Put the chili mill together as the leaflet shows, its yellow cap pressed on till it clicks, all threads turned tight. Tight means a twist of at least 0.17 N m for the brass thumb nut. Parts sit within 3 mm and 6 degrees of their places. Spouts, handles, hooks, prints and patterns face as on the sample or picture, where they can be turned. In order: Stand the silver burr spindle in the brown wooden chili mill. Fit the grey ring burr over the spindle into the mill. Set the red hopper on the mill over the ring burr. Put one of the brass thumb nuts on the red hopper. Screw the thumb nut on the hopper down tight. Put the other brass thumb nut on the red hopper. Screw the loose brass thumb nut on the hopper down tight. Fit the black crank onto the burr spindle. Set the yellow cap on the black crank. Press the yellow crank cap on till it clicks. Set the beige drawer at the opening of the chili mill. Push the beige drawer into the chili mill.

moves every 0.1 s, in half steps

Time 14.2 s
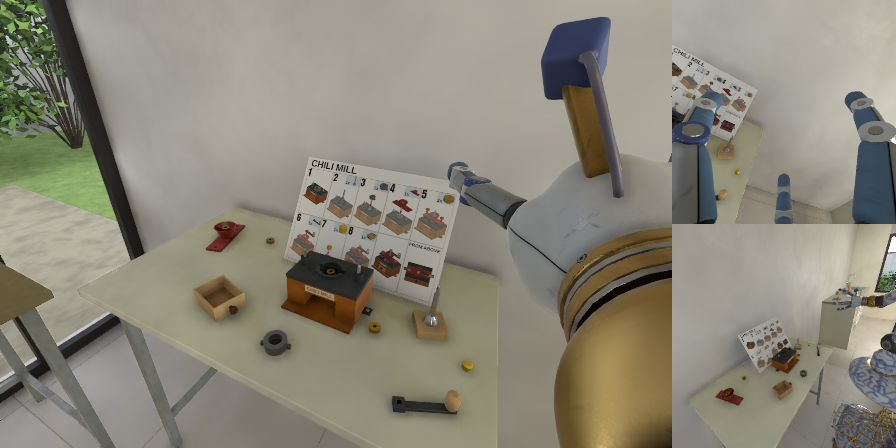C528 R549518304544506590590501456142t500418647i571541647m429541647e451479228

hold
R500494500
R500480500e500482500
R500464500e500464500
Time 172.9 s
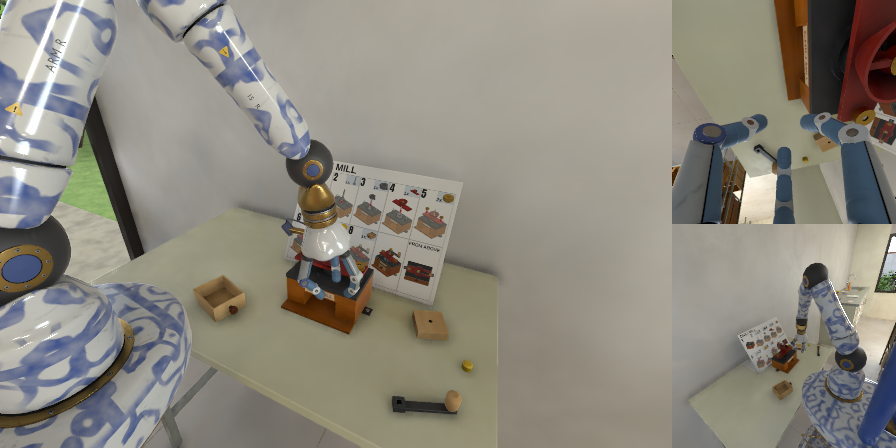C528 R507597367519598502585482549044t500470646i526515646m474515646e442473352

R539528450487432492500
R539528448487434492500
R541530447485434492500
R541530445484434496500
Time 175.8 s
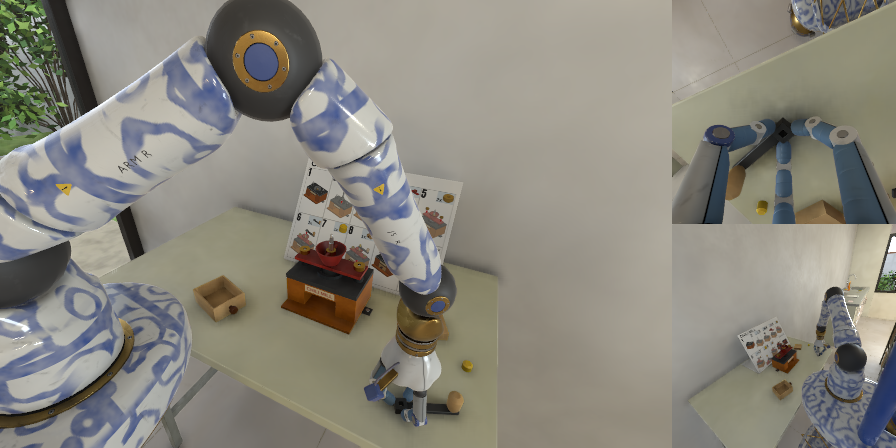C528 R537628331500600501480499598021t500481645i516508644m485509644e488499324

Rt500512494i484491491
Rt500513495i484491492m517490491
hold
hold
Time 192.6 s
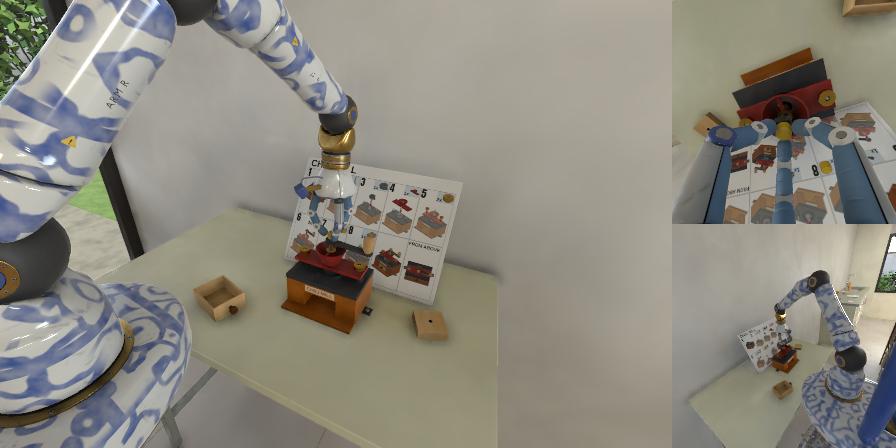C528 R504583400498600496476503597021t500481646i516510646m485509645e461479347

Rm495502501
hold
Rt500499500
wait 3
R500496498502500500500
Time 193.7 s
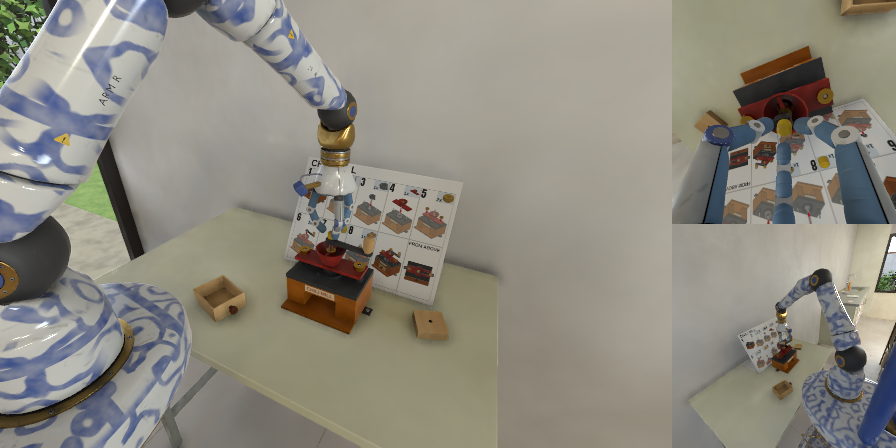C528 R504580400499600499476501597029t500477646i519511646m481511646e460478345

R498488498504502499500
R498490498504502499500
R500494500
R500498500
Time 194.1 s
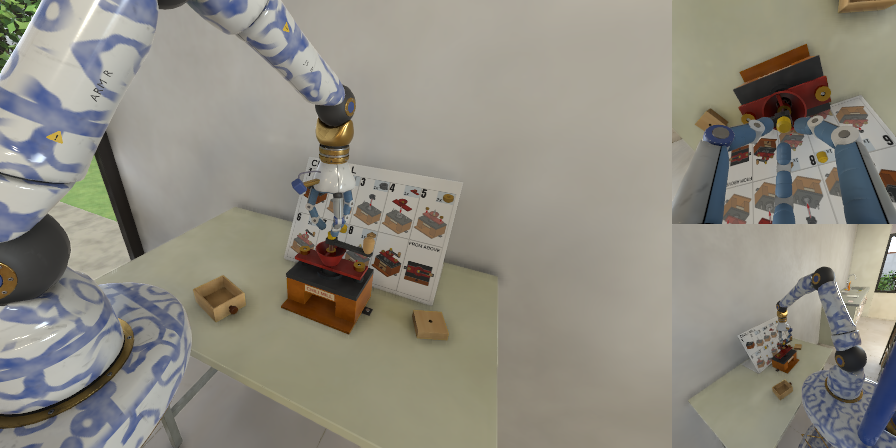C528 R504578399500600502477498597029t500477646i519511646m481511646e458476343

Rt500502500i499499500m502499500
Rt500505500i497498500m504498500
hold
Rt500505500i497498500m504498500
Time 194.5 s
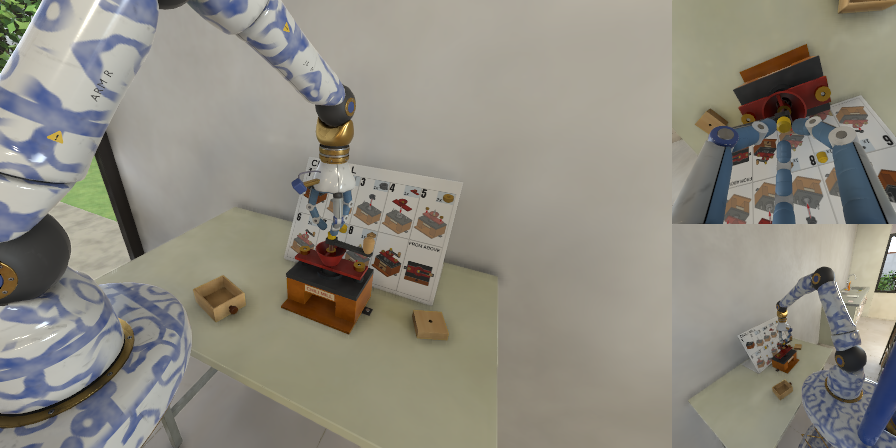C528 R504578399500600501477499597021t500482646i516510646m484509646e458476343

Rt500505500i497498500m504498500
Rt500505500i497498500m504498500
Rt500505500i497498500m504498500
Rt500505500i497498500m504498500
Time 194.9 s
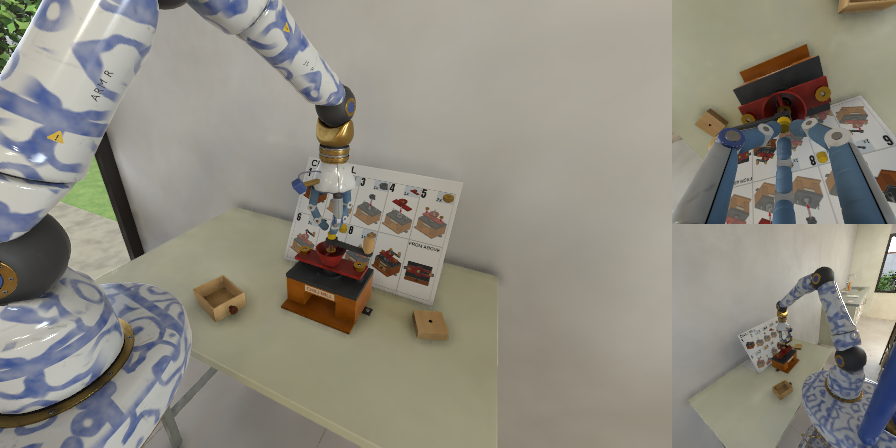C528 R504578399500600501477499597011t500488646i513508646m488507646e458476343

Rt500505500i497498500m504498500
Rt500505500i496498500m504498500
Rt500505500i496498500m504497500
Rt500504500i496498500m504497500
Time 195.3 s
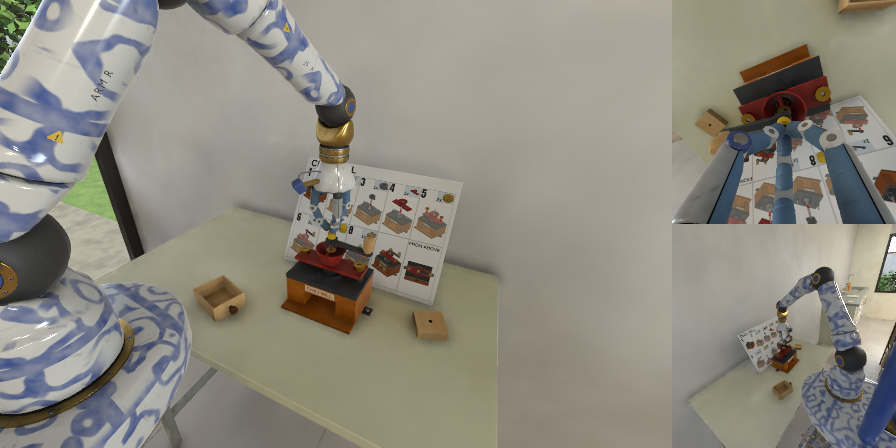C528 R504578399500600501477499597002t500494647i509505646m492505647e458476343

Ri496498500m505497500
R500504500i496497500
R500506500i495497500
R500508500t500506497i495497497m506496496
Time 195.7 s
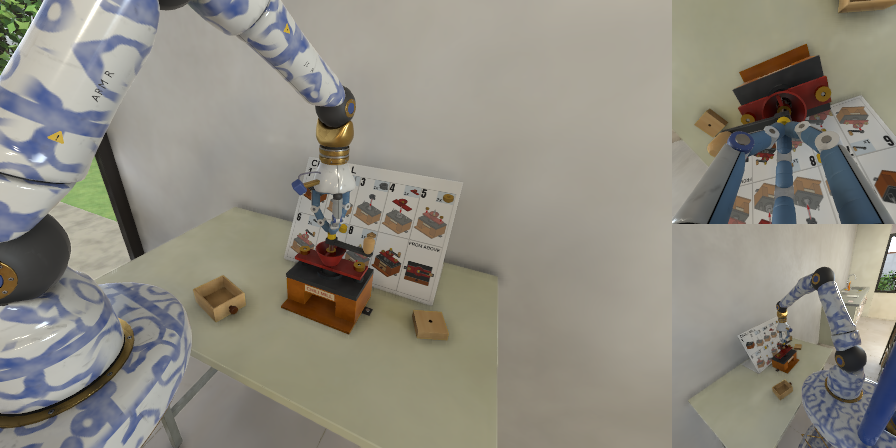C528 R504579400500600502477498597000t500493648i508504648m493504648e458476343

R500512500t500509496i492495495m510494494
R500516500
R500518500t500508496i492495495
R500522500
R500526500
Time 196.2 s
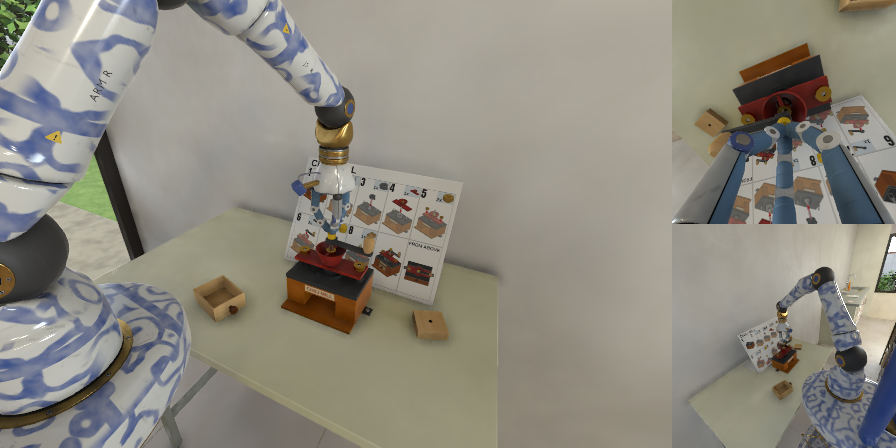C528 R504579399500600502477498597000t500494647i508505647m493505648e459476344

R500530500
R500534500
R500538500
R502502502
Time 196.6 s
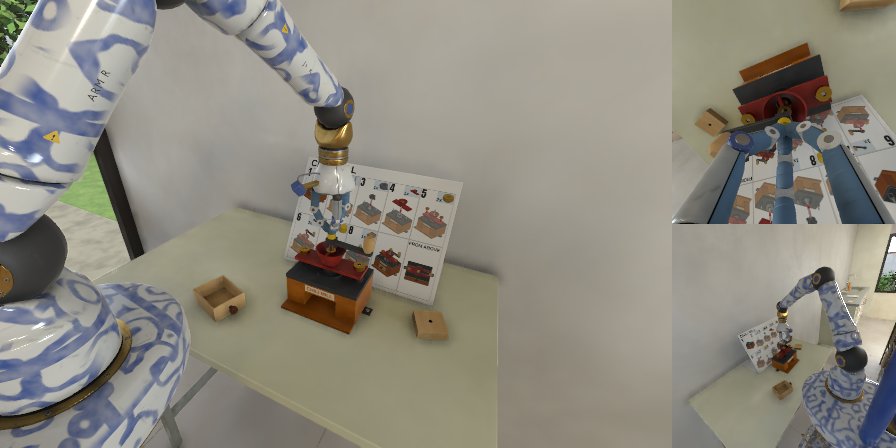C528 R504579399501600502477498597000t500494647i508506647m493505648e459476344

hold
R502504502500500500500
hold
R500504500
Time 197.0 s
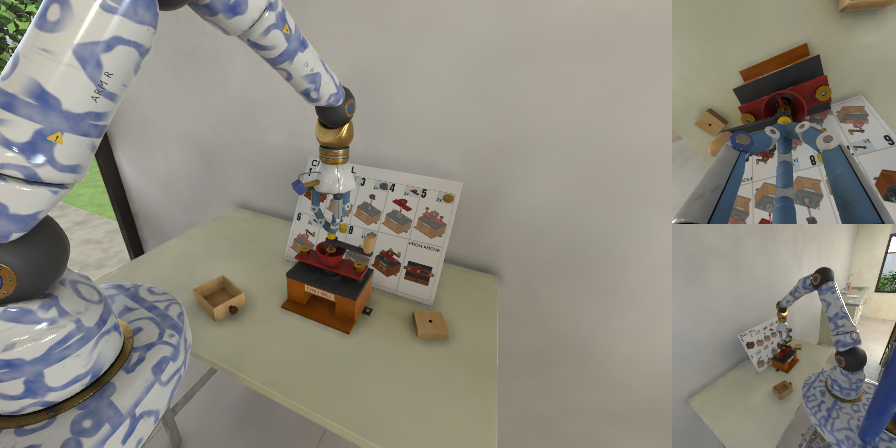C528 R504579400500600502477498597000t500495647i507505647m494505648e458476344

hold
R500506498
R500510498
R498516500
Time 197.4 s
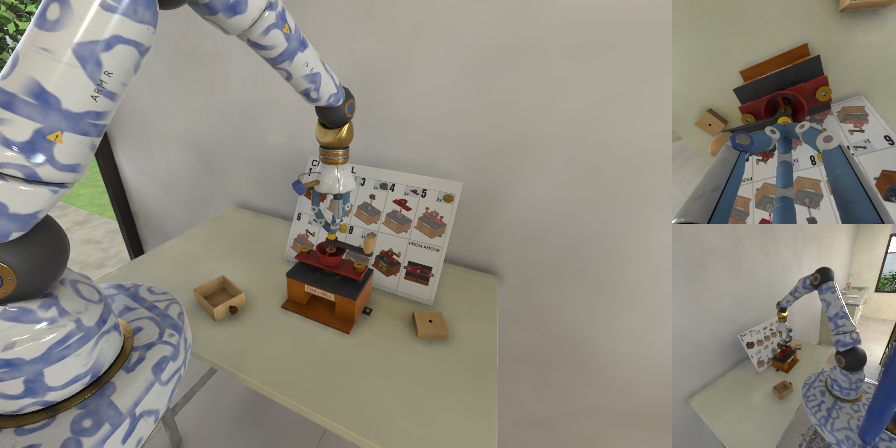C528 R504579399500600502477498597000t500495647i507505646m494505648e458476343

R500522500
R500528500
R500530500
R500534500
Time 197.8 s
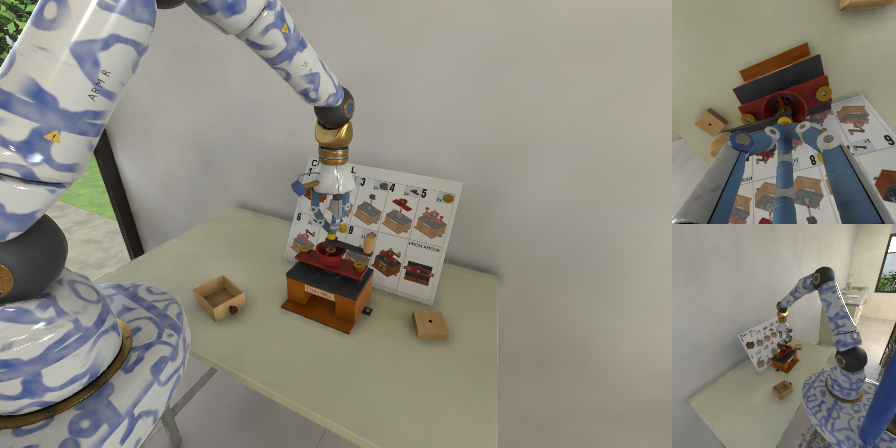C528 R504579399501600502477498597000t500495647i507505646m494505648e459476344

hold
hold
hold
R502500502
R500492500498496502500
